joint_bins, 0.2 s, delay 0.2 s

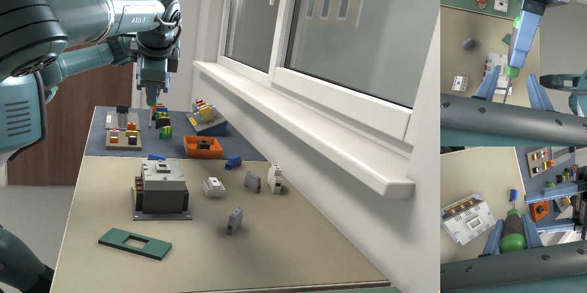R joints 131 41 -103 108 142 -58 60, 382 -19 256, 1 65 -76, 0 76 65, 29. L joints 107 43 -74 108 126 -69 -19, 383 26 260, -1 -70 -72, -100 0 1, 46. Torso joints 242. Base. Camera 377 -850 402, 19 94 -29, 98 -16 12

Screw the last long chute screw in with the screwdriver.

128 128 128 128 128 128 128 0 126 126 127 130 125 131 130 107 128 128 128 128
